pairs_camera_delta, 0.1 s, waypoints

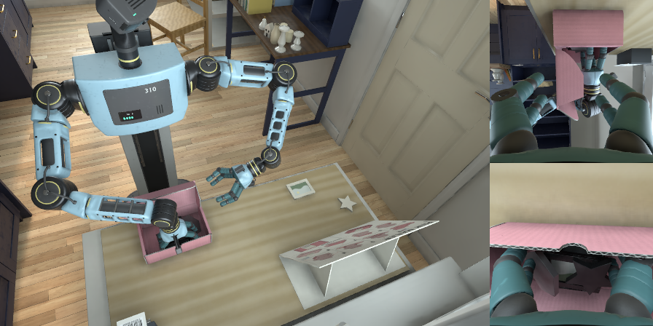R -230 271 1068, 2 57 82, -92 33 -21, 110, tips 19 -63 131, 19 63 131, -19 61 132, -19 -64 131. L -97 96 1061, -85 52 1, 42 70 -57, 76, tips 18 47 132, 19 -46 131, -19 -46 131, -19 46 131. Base. Camera 1051, 8 -63 -77

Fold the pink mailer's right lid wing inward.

R: position x=+0 y=-25 z=-36 rotation rx=-0.8 ry=-1.5 rz=+0.4 grip=-4 thumb thumb_x=+0 thumb_y=+8 thumb_z=+0 index index_x=+0 index_y=-8 index_z=+0 middle middle_x=+0 middle_y=-11 middle_z=+4 ring ring_x=+0 ring_y=+17 ring_z=+5 | L: position x=+20 y=+20 z=-3 rotation rx=-8.0 ry=+32.6 rz=+6.1 grip=+36 thumb thumb_x=+0 thumb_y=+23 thumb_z=-2 index index_x=+0 index_y=-25 index_z=-2 middle middle_x=+0 middle_y=-25 middle_z=-2 ring ring_x=+0 ring_y=+25 ring_z=-2 | base forward=+0 left=+0 turn_left=+0.0
